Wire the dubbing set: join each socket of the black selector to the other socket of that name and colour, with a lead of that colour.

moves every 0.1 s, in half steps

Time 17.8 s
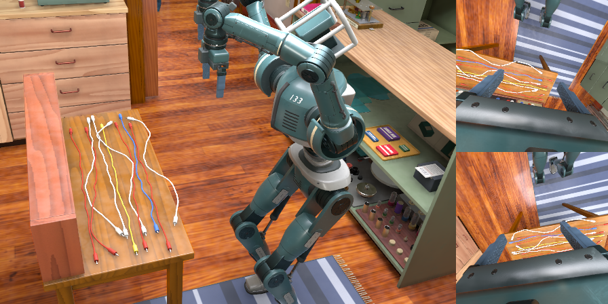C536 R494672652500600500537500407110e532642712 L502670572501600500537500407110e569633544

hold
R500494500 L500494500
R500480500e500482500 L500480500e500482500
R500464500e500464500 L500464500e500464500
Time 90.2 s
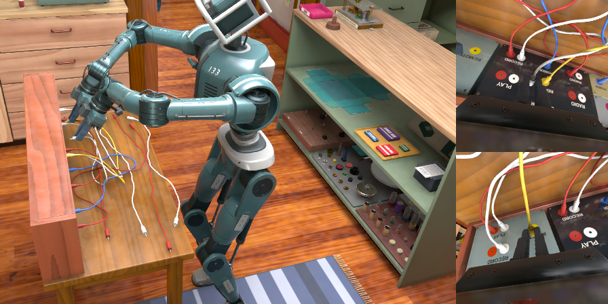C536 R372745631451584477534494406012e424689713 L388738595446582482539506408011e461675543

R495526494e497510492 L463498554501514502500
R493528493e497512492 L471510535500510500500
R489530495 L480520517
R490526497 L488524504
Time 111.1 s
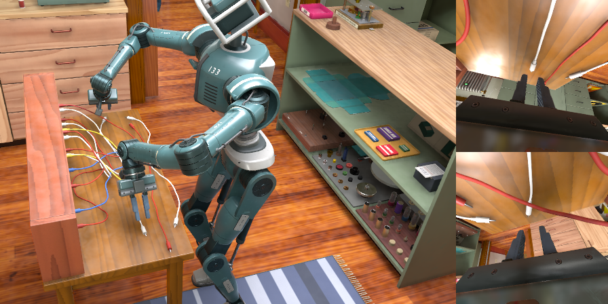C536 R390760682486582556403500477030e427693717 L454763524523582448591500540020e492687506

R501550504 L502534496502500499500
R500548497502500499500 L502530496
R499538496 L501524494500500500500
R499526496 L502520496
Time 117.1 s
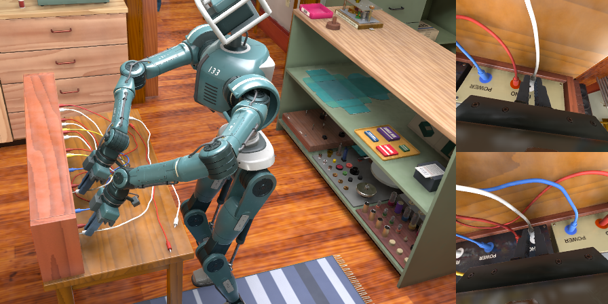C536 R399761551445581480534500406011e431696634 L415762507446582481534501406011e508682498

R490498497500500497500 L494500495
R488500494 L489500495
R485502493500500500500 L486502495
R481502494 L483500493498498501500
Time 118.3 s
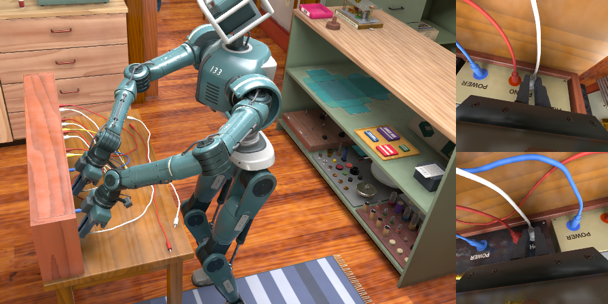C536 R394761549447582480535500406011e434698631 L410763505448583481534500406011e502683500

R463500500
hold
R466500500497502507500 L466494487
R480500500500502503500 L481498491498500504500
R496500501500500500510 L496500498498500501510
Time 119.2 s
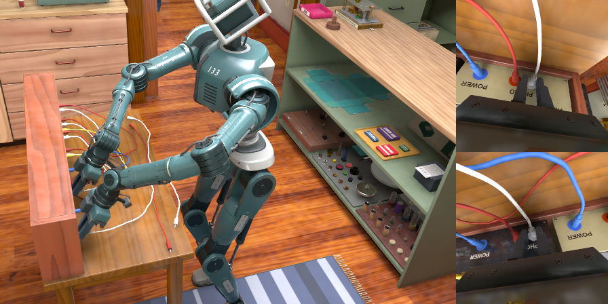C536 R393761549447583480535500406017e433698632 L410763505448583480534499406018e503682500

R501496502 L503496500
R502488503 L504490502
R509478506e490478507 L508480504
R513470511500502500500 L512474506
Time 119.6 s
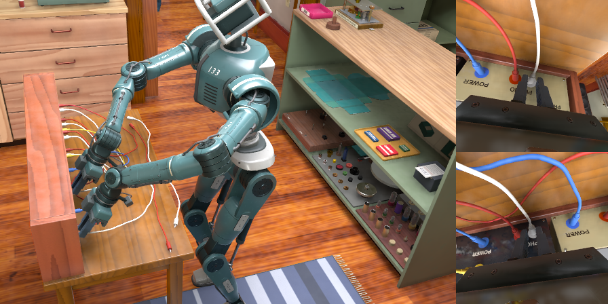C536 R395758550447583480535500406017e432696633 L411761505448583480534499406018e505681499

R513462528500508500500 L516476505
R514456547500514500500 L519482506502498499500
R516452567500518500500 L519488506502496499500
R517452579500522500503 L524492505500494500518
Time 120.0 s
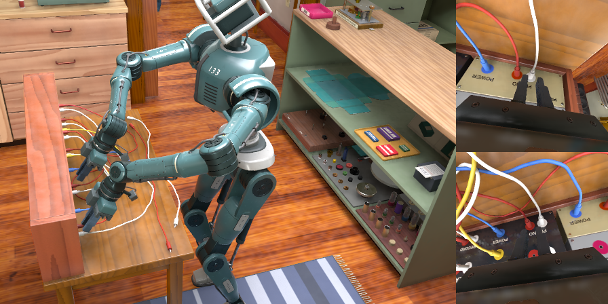C536 R398750558445582485527500404017e426689640 L414757507448583480536500407018e509680498

R518456586500526500500e469464559 L528496505500490500500
R517462589500528500500e473468554 L531498505500484500500e516494495
R518480593502530499500e479478552 L540502501500474500500
R517494596502530499500 L549502499498462501500
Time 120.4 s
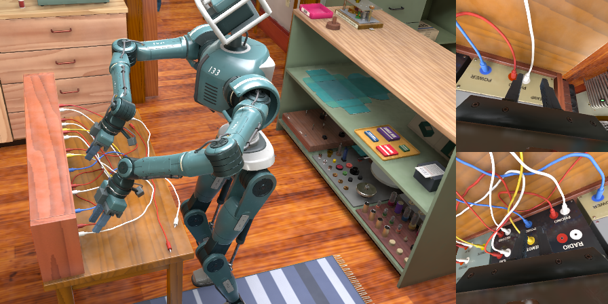C536 R402742577443582495509500400020e420683652 L421756507451583474546500411036e512679497

R519506598502532499500 L558504498500454500500
R520510599502534499500 L560504498500450500500
R520514599502534499500 L562504500500448500500
R520514599502534499500e489504550 L563504499498446501500
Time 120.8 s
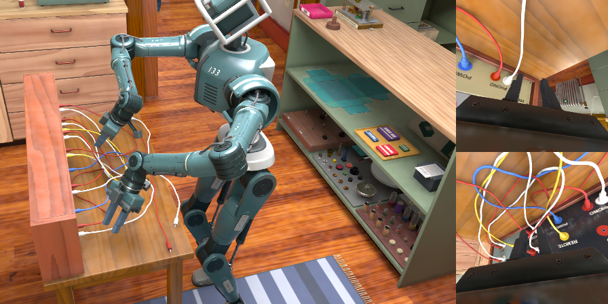C536 R406743597444582508486500401020e417684664 L434757507462583458574500433036e514681496

R520514599502536499500 L564504500500446500500
R521514598500536500500 L564506500500448500500
R523518600500534500500e494498554 L562504500500450500500
R521518598502532499500e496488552 L558504502500454500500
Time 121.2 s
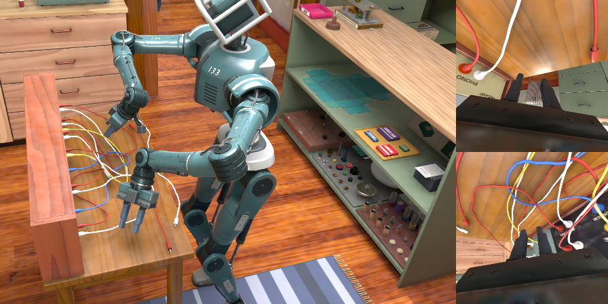C536 R410746618447582521462500408020e416685675 L447758507480583447594500465036e514682496

R521518598502532499500e500494554 L556504502500458500500
R521522598502532499500e502506560 L554504503500460500500
R521524598500530500500 L551502503500462500500
R521524598501530502500 L552502504499462498500e506500498
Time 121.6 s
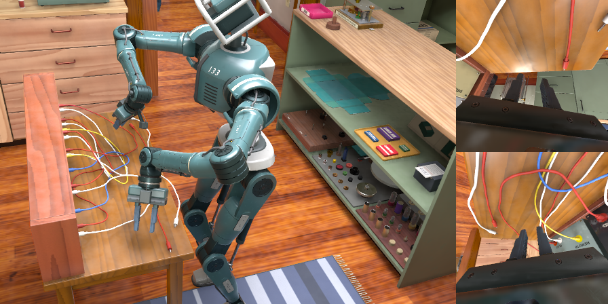C536 R415751638453582533442500418020e416685688 L458758507496582444600500494036e515684496

R521524598503532500500 L552504504499464498500e503502498
R520524596502532499500 L552504504500464500500e508504497
R520522592502530499500 L550504504500464500500
R519522585500526500500 L545502504500468500500
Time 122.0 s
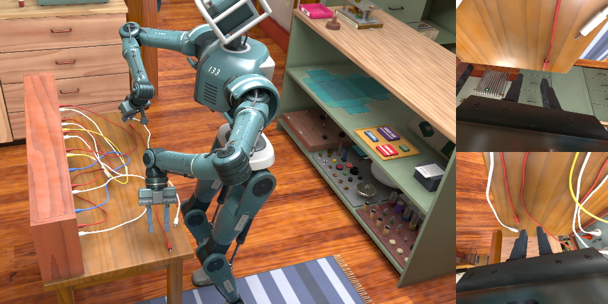C536 R419756658462582543426500433020e420688703 L469759508512582444598500520036e517684495

R514516564500520500500 L532502504500476500500
R510510542500512500500 L521502502500484500500
R506504518502506499500 L510500500
L504500499
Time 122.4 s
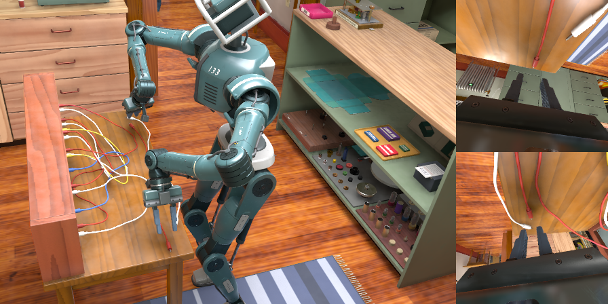C536 R422758668467582546419500441020e423690712 L474759508519582446595500532036e519685495

hold
hold
R498512501 L500512500500500500485
R498528501498500501500 L502526499
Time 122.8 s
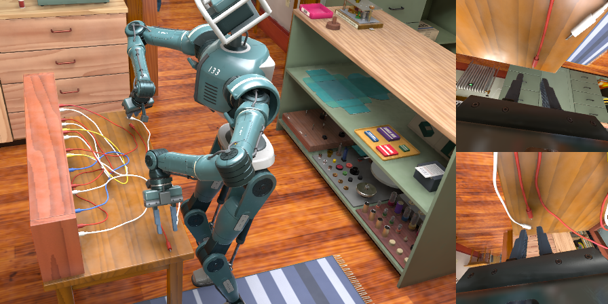C536 R421759668467582547419501441020e423690711 L475760508519582446595500532035e519685495

R498544501 L503542498
R498552504e499520488 L503550498
R496546505501502502500 L502544496
R496534505 L504534495
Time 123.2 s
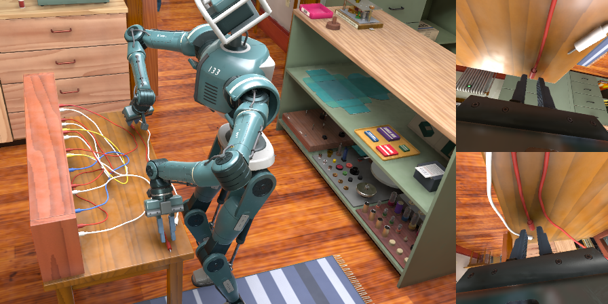C536 R421768669466582547419500442020e423694710 L475769508519582446595499532021e517689496

R498524504 L504524495
R498518504 L502518496
R498512501 L499510498
hold
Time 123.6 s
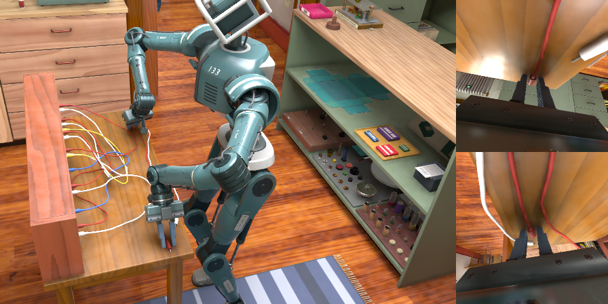C536 R420772669466581547418500442020e423696710 L476773507519582446595500532021e516690496

R498504501 L500504500
R498504501499500498480 L500504500500500500479
hold
L499504498
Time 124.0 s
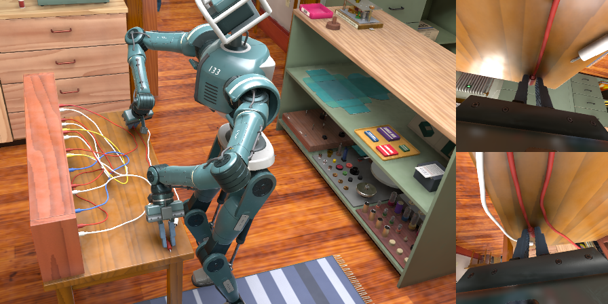C536 R420772669467582547418500442012e423696710 L476773507519582446595500532012e516690496

hold
hold
hold
R502496499 L498494501
R502484496500498500500 L495484504
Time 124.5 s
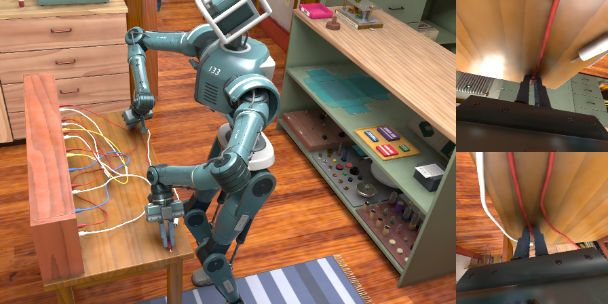C536 R420772669467582547418500442011e423696710 L476772507519582446595500532011e516690496

R501464484500496500500 L485466511500508500500
R501450470500492500500 L472452515500516500500
R495442449500486500500 L448446520500530500500
R489442437500478500500e480470452 L429446522499544498500e467470506
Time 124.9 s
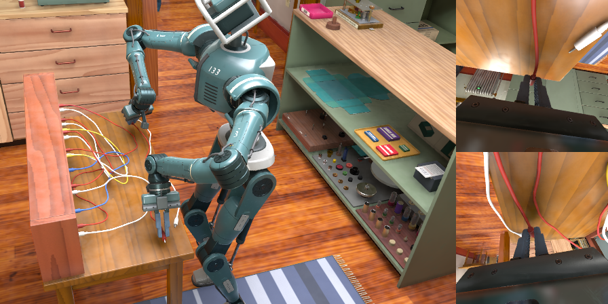C536 R420763663464582545422500437011e421693707 L470764510512582444598500521011e515687496

R484442430500474500500e480462448 L418446523500552500500
R483442426500472500500 L416448524500554500500
R481448415500468500500 L419452524500554500500
R478456405500464500500 L422458522498554501500
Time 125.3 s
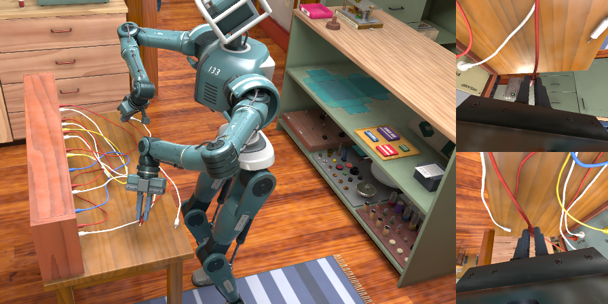C536 R417751647455582536437500423011e418686696 L453753515491582444599499483011e509681498

R475466390500456500500 L432468519501552502500
R472474379498450501500e493478426 L440476516501552502500
R471478371498446501500e496474429 L446478514500550500500
R471480368498444501500e499478434 L447478516500550500500
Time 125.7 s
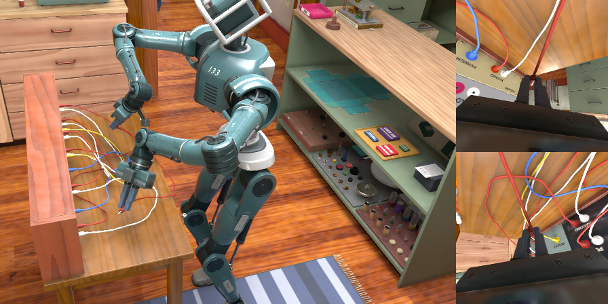C536 R411745623446582519466500406011e416681680 L440747519470582451585500448011e509678498

R471480368498444501500e503482439 L446478517500550500500
R472482369500444500500e505490442 L448480517500550500500
R474482371500448500500e508490443 L450480516500548500500
R475482377497454500500e511490443 L448478517501544502500
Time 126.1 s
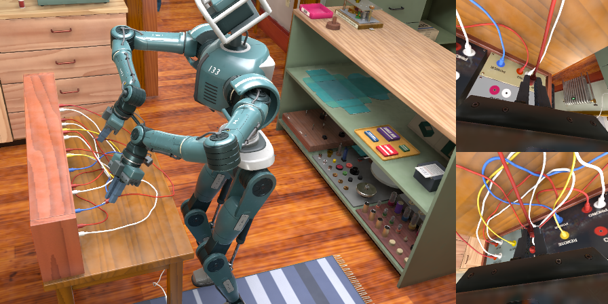C536 R405740595443582498505501400011e417678667 L429742523455582465561500421011e510675498

R478486390497464500500 L450480516501534502500
R479486402498472501500 L450480516500526500500
R480486411498480501500 L447478516500520500500
R481490415500484500500 L449480515500518500500e468486513
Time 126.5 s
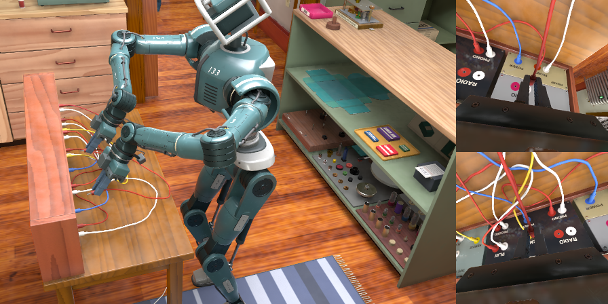C536 R401737574444582485526500403011e420678655 L418738526448582475544501410011e507674499

R483494421500488500500 L453484514500516500500e471484514
R484500433498490501500 L459492512500514500500
R484512455497492500500 L467508506500508500500
R484520475 L477518502500504500500
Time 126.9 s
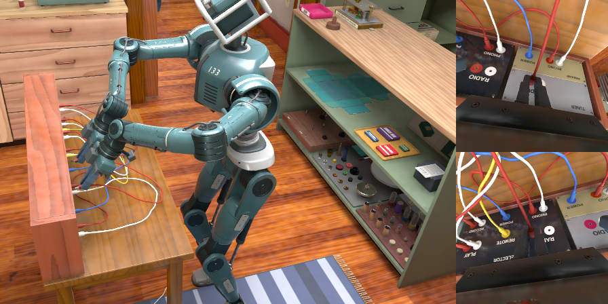C536 R397737560446582481534500406011e424680645 L409737528446582481535501406011e501672502

R489522488 L487522499
R494518495 L493516497
R497510500 L499508498
hold
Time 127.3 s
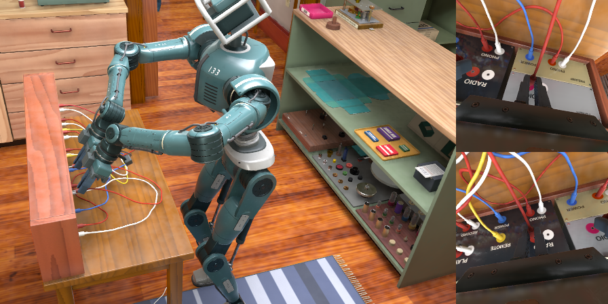C536 R396741558446582480534499406011e424683643 L407740528446582481534501406011e499673503

hold
hold
hold
hold
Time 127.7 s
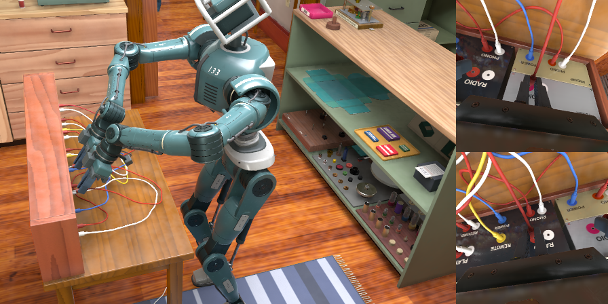C536 R396741559446582480534499406011e424683644 L407740528446582481534501406011e499673503

hold
R496500498 L496502498
R490502497 L493502497
R486502495 L488502497500502500500
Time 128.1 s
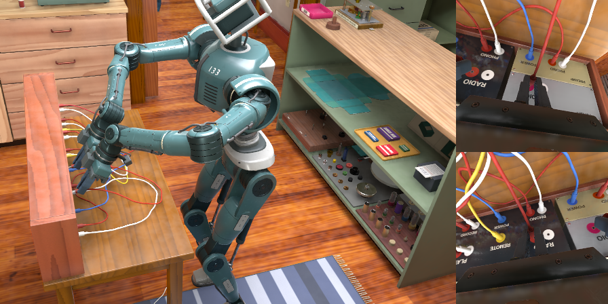C536 R395741558446582480534499406011e424683643 L407740528446582481534501406011e499674503

R485502493 L485502496
R483502493 L481502494
R479502495 L480500492500500503500
R469500495500500503500 L472498488
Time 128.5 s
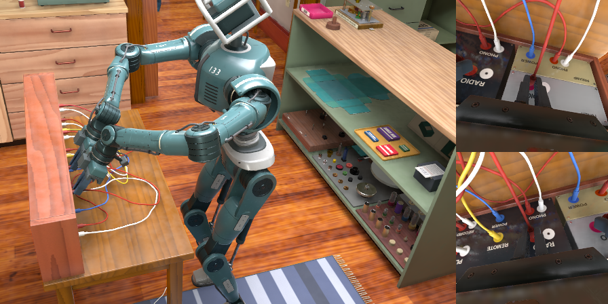C536 R393741557447582480534499406011e425684642 L404741527446582481534501406011e497674504

R460500496499500506500e502498496 L464498484499500506500
R460502496e500496497 L465496486
R458502496497502507500 L461496484496500508500
R458502496 L468496486
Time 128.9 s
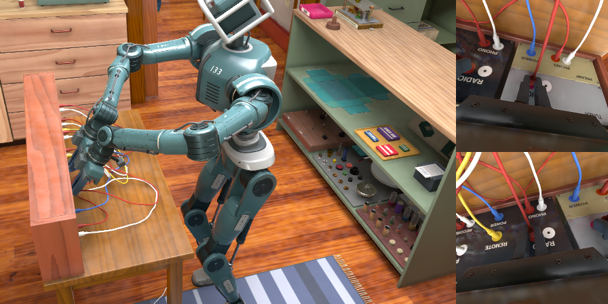C536 R392741557447583480535500406011e426684641 L402741526446582481533501406011e495674505

hold
hold
R454502498
R451502501497502510500
R447502501
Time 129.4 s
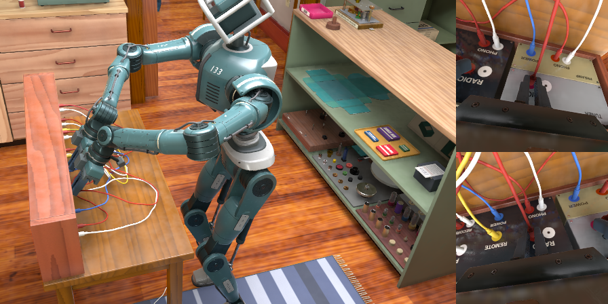C536 R391741557448583480535499407011e425684641 L402741526447582481533500406011e495674505

R444502501
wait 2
R451502504
hold
R454502504499504508500 L469496488
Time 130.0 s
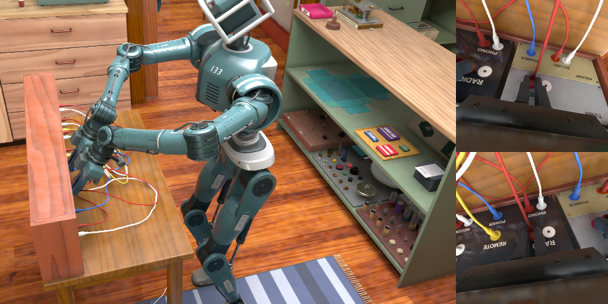C536 R390741557448582479536499407011e425684641 L402741526447582481533500406011e495674505

R474500502499502506500 L483498493499500506500
R494500502501500502510 L496500498500500500510
R498498501500500500507 L500500500500500500507
hold
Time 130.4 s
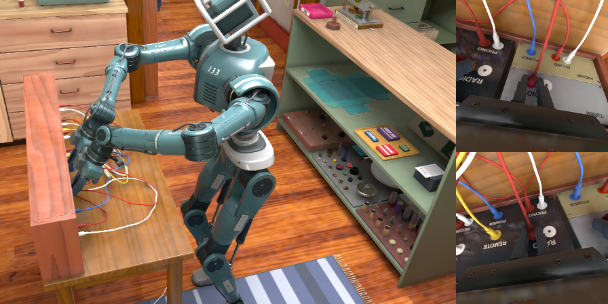C536 R390741557448583479536499407020e425684642 L401741526447583482533500406019e495674504

hold
R504498499501500502500
R503496500 L502496499
R504490502 L506490501
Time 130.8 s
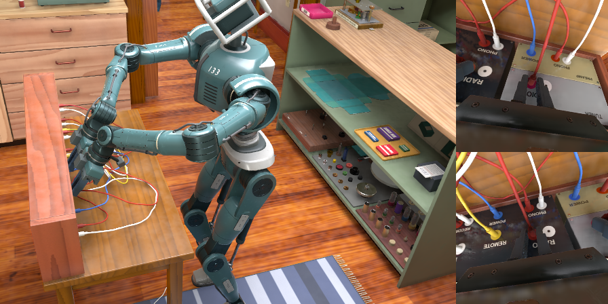C536 R390741557448583479536500407018e425683642 L402741526447582481533500406018e496674504

R509480509 L512480503
R512474516500502500500 L518474504500498500500
R515480538500504500500 L528482505500492500500
R517490562500506500500e477480554 L540496508500488500500
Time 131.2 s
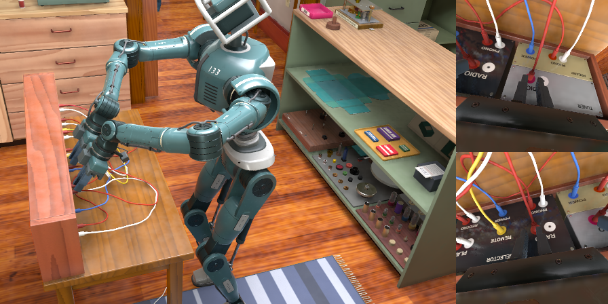C536 R393737561447582480535500406018e423681646 L406736527447582480536500407018e499672503

R518498583500510500500e475476568 L550510508500482500500
R521506598500512500500 L556516506500480500500
R521510604500512500500 L561520505500478500500
R521514608502514499503 L562522507500476500503
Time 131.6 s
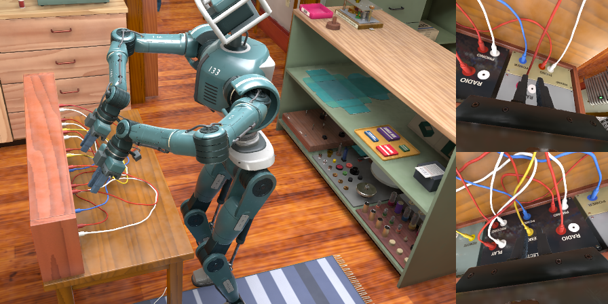C536 R397737580445582483528499404018e418677662 L418739528450582473548500412018e503673501

R522516612502516499500 L565522508500470500500e509502496
R523520617502518499500e493496582 L569524507500468500500
R523524621500520500500 L572524507500464500500
R524526626501522502500 L573524509502462499500
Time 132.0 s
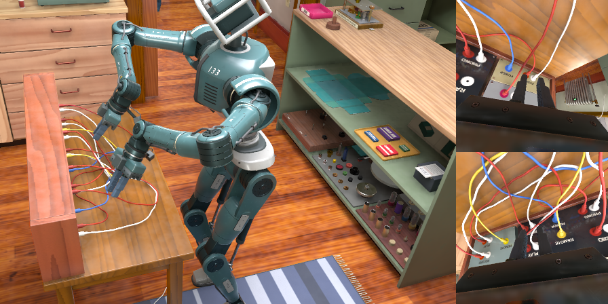C536 R402741604443582490516499401021e416677680 L432744530457582462567501426021e505675500

R525528627502522499500 L573524509502462499500
R524526626502522499500e512508592 L572524507499462498500
R523526621502520499500e518506590 L572524507499464498500
R523524617503520500500e523508587 L567524508500466500500
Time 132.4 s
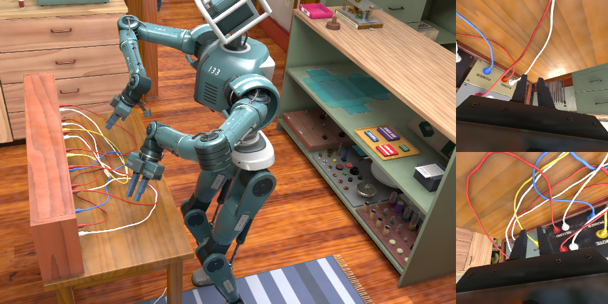C536 R407746630443582499501499400021e419679699 L447749531469582452584500446021e504678500

R522526610503518500500 L565522508500470500500
R521524604500516500500 L562522507500472500500
R519522602500516500500 L559520507500472500500
R521522604500516500500 L559520507500472500500
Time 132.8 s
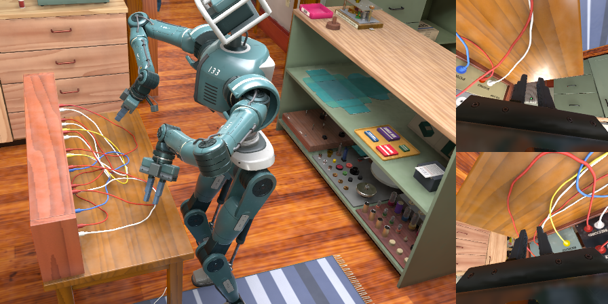C536 R412751652443582506489500401021e427683718 L460753533480582447594500465021e504682499

R519524602502516499500e559510585 L559520507502472499500
R513520577502512499500 L557518508502474499500
R505510538 L536512506499484498500
hold
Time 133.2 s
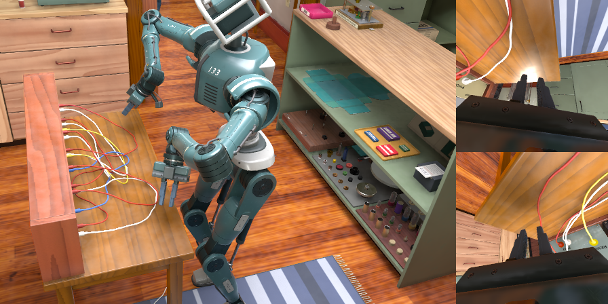C536 R415755668444582511481500402021e437685732 L471756534489582444598500481021e504686499

hold
hold
L500500507505504496500
L502498516511510495500
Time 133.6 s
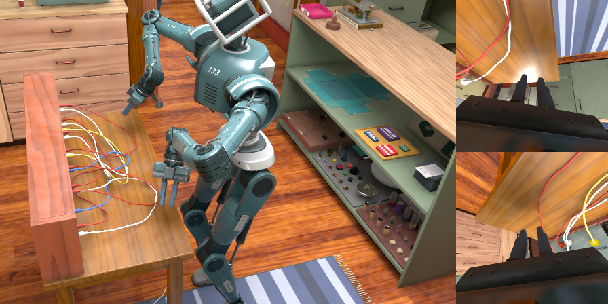C536 R415755668444582511481500402021e437685732 L471757535490583445598499481021e504686500

L505498531517518490500e508488497
L508498541524524485500e509486496
Re499500498 L509498550529528482500e512486496
L511498556530532481500
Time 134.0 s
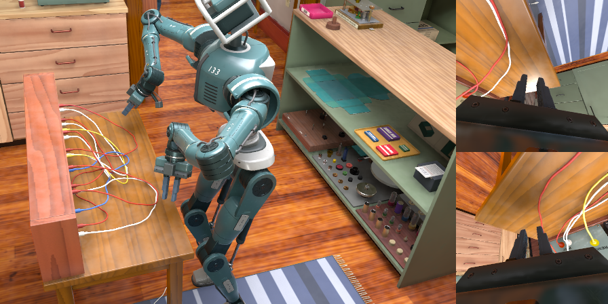C536 R415755668444582511481500402021e436685732 L473756543491591460593494465021e506683499

L512496558532534479500
L512496558532532479500
L513496555532532479500
L514496557532532479500
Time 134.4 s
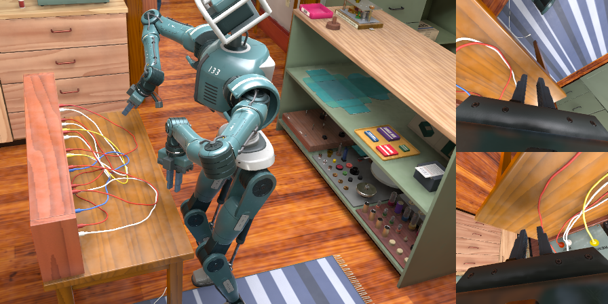C536 R415755668444582511481500402021e437685732 L475755555499599483581491442021e508682498

L514494557532532479500
L514494557532532479500
L513492552530532481500
L512494548529528482500
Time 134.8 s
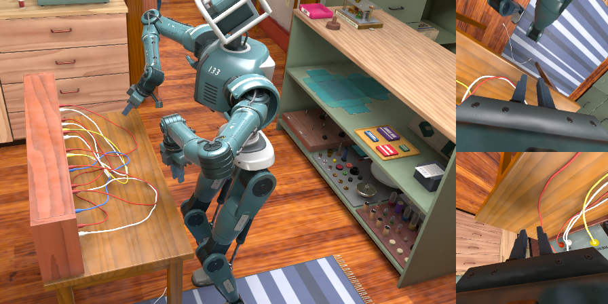C536 R415755668444582511481500402021e437685732 L478754566512599505564496423021e506683499

L509496536521520488500
L506496523513512491500
L503498510506506495500
hold
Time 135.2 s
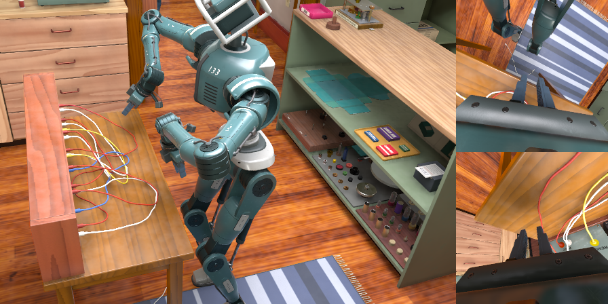C536 R415755668444582511481500402021e437685732 L480753572520597514555500417021e504684499

hold
hold
Re503508500
Re509522509 Le497494500
R500500500e514534512
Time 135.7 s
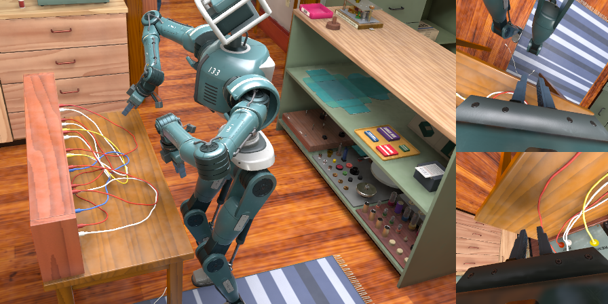C536 R415755668444582511481500402021e437687732 L480753571520597514555500417021e504684500

R500500500e514536509
Re514536509
Re515532511
Re515532507
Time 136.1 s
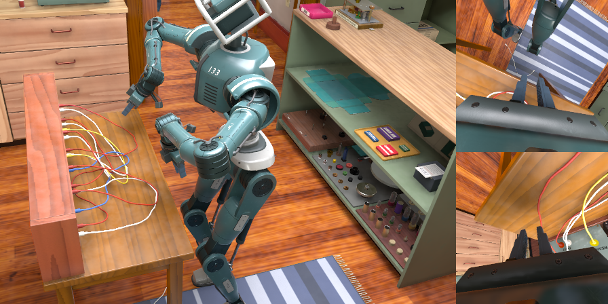C536 R415755668444582511481500402021e440694735 L480753572520597514555500417021e504683500

Re515530507
Re515534504
Re515532504
Re515532504
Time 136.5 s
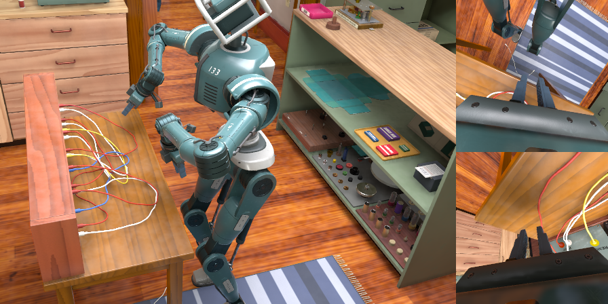C536 R415755668444582512481501402021e443701736 L480753572520597514555500417021e504684500

Re515530504
Re516530501
Re517534500
R500500500e520536500
